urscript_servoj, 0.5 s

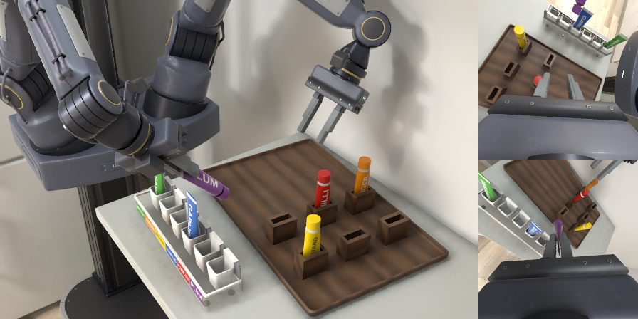R joints -30 37 -37 89 47 69 17, 506 -61 240, -1 66 -75, 65 57 50, 8. L joints -23 42 -59 86 49 83 67, 497 221 215, -1 -59 -81, -94 -27 20, 34. Torso joints 580. Base. Camera 1215 -418 782, -70 45 -55, 55 83 -2
servoj([-0.5186, 0.6505, -0.6516, 1.5581, 0.8192, 1.2054, 0.3026]) # right
rq_move(236) # right
servoj([-0.4069, 0.7278, -1.0238, 1.5018, 0.8469, 1.4570, 1.1722]) # left
rq_move(177) # left
set_torso([0.580])
set_base([0.000, 0.000, 0.0000])

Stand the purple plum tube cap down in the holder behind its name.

servoj([-0.7046, 0.9302, -0.7312, 1.2009, 0.3585, 1.2291, 0.2288]) # right
rq_move(239) # right
servoj([-0.4444, 0.9178, -1.1735, 1.3657, 0.6249, 1.2202, 1.2175]) # left
set_base([0.000, 0.000, -0.0001])
